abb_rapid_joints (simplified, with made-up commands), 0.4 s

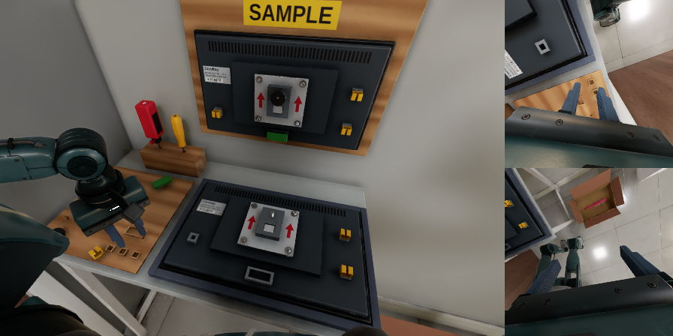R joints 107 78 -74 126 -67 114 -127, 305 -325 317, 0 0 -100, 0 -100 0, 110. L joints 71 101 -87 137 81 -77 103, 258 375 106, 0 0 -100, -91 42 0, 31. Torso joints 394. Base. Head 24 41. Camera 106 34 530, 69 31 -66, 41 -91 0
T_ROB_R: MoveAbsJ [106.8,78.5,-74.1,125.7,-67.0,113.9,-127.4], v10, fine, tool0;
T_ROB_R: g_MoveTo 110.0;
T_ROB_L: MoveAbsJ [71.2,100.7,-86.6,137.0,81.5,-77.3,102.6], v10, fine, tool0;
T_ROB_L: g_MoveTo 31.1;
Set_torso [394.3];
Set_base [0.0,0.0,0.0];
Set_head [24.0,41.2];

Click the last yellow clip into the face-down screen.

T_ROB_R: MoveAbsJ [106.7,78.5,-74.2,125.7,-67.0,113.8,-127.4], v10, fine, tool0;
T_ROB_L: MoveAbsJ [71.7,112.7,-95.4,127.1,82.0,-68.3,93.6], v300, fine, tool0;
